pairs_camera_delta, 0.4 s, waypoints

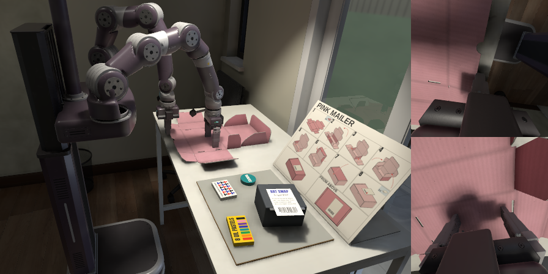R 28 11 1281, -4 89 46, 31 45 -84, 94. L -174 -26 1309, -5 89 46, -95 10 -30, 0. Base. Camera 1433, 4 -89 -46

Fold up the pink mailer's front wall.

R: position x=-3 y=+11 z=+3 rotation rx=-0.2 ry=-0.1 rz=+0.3 grip=+1 | L: position x=+21 y=-24 z=-7 rotation rx=-0.1 ry=-0.5 rz=-1.3 | base forward=+0 left=+0 turn_left=+0.0
